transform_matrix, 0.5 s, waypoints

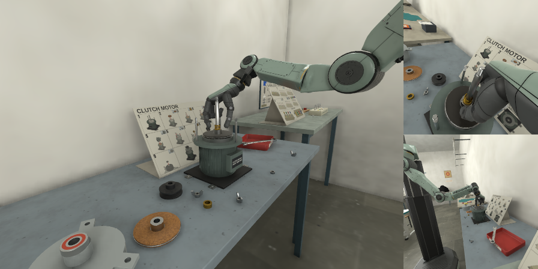R 240 618 199, -33 -7 -94, -21 98 0, 30, tips 20 23 149, 20 90 150, 8 52 89, -13 49 80. Base. Camera -434 366 337, 88 42 -24, 42 -91 -4
matrix: -0.919 -0.212 -0.334 0.240 -0.199 0.977 -0.072 0.618 0.341 0.001 -0.940 0.199; gripper: 0.030; thumb: 0.020 0.023 0.149; index: 0.020 0.090 0.150; middle: 0.008 0.052 0.089; ring: -0.013 0.049 0.080
base: 0.000 0.000 0.000

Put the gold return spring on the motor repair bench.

matrix: -0.920 -0.214 -0.329 0.240 -0.202 0.977 -0.071 0.618 0.337 0.001 -0.942 0.199; gripper: 0.016; thumb: 0.019 0.031 0.149; index: 0.020 0.079 0.150; middle: 0.008 0.053 0.089; ring: -0.013 0.048 0.080
